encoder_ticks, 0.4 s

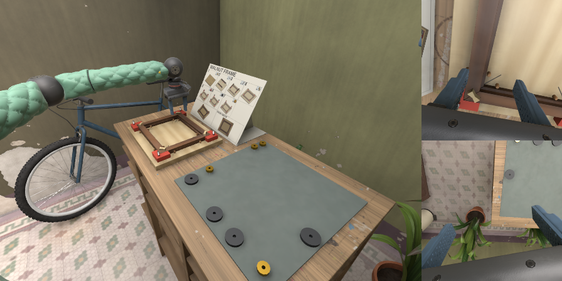R joints 126 60 -92 98 -67 116 -137, 677 -418 483, 0 0 -100, 0 100 0, 110. L joints 88 50 -84 82 -93 93 -75, 902 407 93, 0 1 -100, -96 28 0, 64. Torso joints 600. Base. Camera 284 -330 519, 64 55 -54, 64 -77 -3
3479,2732,1005,3159,1284,3365,485,110,3048,2617,1087,2976,995,3108,1197,64,600,0,0,2048

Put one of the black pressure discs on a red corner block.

3480,2730,1006,3156,1285,3368,484,110,3048,2627,1083,3149,1009,3107,1362,64,597,0,0,2048
